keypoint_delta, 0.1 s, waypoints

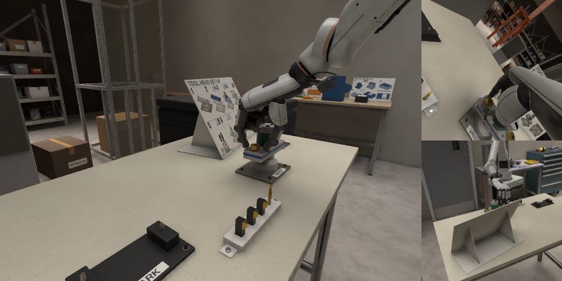R 124 189 578, 0 97 25, -94 -8 32, 20, tips 22 37 176, 22 95 178, 9 62 104, -14 57 93, -30 56 84. Base. Camera 296, 0 30 95, 100 0 0

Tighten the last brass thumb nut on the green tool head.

R497498509501501493508505485t500502501i500499500m500500501r500500501l500500501 B500500500
